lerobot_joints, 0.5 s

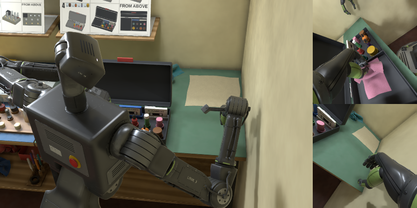R joints 28 34 2 112 54 -99 -12, 473 -285 941, 1 0 -100, 84 54 0, 49, tips 14 15 125, 21 79 125, 4 79 126, -12 80 122, -28 82 110. L joints 65 84 -81 137 85 -45 -13, 309 210 897, 0 0 -100, -45 89 0, 0, tips 16 -42 123, 21 -57 125, 5 -57 124, -13 -52 122, -27 -54 109. Torso joints 402. Base. Camera -544 -718 1953, 62 46 -63, 57 -82 -4
{"right_j1.pos": 27.6, "right_j2.pos": 34.2, "right_j3.pos": 1.6, "right_j4.pos": 111.6, "right_j5.pos": 54.2, "right_j6.pos": -99.2, "right_j7.pos": -12.4, "right_grip.pos": 51, "right_thumb_x.pos": 14.4, "right_thumb_y.pos": 14.9, "right_thumb_z.pos": 124.6, "right_index_x.pos": 21.2, "right_index_y.pos": 78.9, "right_index_z.pos": 125.3, "right_middle_x.pos": 3.9, "right_middle_y.pos": 79.1, "right_middle_z.pos": 125.6, "right_ring_x.pos": -12.2, "right_ring_y.pos": 80.0, "right_ring_z.pos": 121.9, "right_little_x.pos": -27.9, "right_little_y.pos": 82.1, "right_little_z.pos": 109.5, "left_j1.pos": 65.1, "left_j2.pos": 83.8, "left_j3.pos": -80.9, "left_j4.pos": 137.2, "left_j5.pos": 84.6, "left_j6.pos": -45.0, "left_j7.pos": -12.9, "left_grip.pos": 0, "left_thumb_x.pos": 15.9, "left_thumb_y.pos": -42.4, "left_thumb_z.pos": 122.7, "left_index_x.pos": 20.8, "left_index_y.pos": -57.1, "left_index_z.pos": 125.3, "left_middle_x.pos": 4.5, "left_middle_y.pos": -56.9, "left_middle_z.pos": 124.3, "left_ring_x.pos": -12.9, "left_ring_y.pos": -52.0, "left_ring_z.pos": 121.9, "left_little_x.pos": -27.1, "left_little_y.pos": -54.4, "left_little_z.pos": 108.9, "t1.pos": 402.4, "forward.pos": 0.0, "left.pos": 0.0, "turn_left.pos": 0.0}

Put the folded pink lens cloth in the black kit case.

{"right_j1.pos": 27.6, "right_j2.pos": 34.2, "right_j3.pos": 1.6, "right_j4.pos": 111.6, "right_j5.pos": 54.2, "right_j6.pos": -99.2, "right_j7.pos": -12.4, "right_grip.pos": 52, "right_thumb_x.pos": 14.6, "right_thumb_y.pos": 15.1, "right_thumb_z.pos": 124.6, "right_index_x.pos": 21.1, "right_index_y.pos": 78.5, "right_index_z.pos": 125.3, "right_middle_x.pos": 3.9, "right_middle_y.pos": 78.5, "right_middle_z.pos": 125.5, "right_ring_x.pos": -12.1, "right_ring_y.pos": 79.3, "right_ring_z.pos": 121.9, "right_little_x.pos": -27.9, "right_little_y.pos": 82.3, "right_little_z.pos": 109.5, "left_j1.pos": 61.9, "left_j2.pos": 87.7, "left_j3.pos": -83.0, "left_j4.pos": 136.4, "left_j5.pos": 85.7, "left_j6.pos": -40.8, "left_j7.pos": -19.3, "left_grip.pos": 0, "left_thumb_x.pos": 17.7, "left_thumb_y.pos": -58.0, "left_thumb_z.pos": 115.8, "left_index_x.pos": 20.0, "left_index_y.pos": -46.7, "left_index_z.pos": 121.6, "left_middle_x.pos": 4.3, "left_middle_y.pos": -53.3, "left_middle_z.pos": 122.8, "left_ring_x.pos": -12.9, "left_ring_y.pos": -52.3, "left_ring_z.pos": 121.8, "left_little_x.pos": -27.0, "left_little_y.pos": -54.4, "left_little_z.pos": 108.9, "t1.pos": 402.4, "forward.pos": 0.0, "left.pos": 0.1, "turn_left.pos": 0.0}
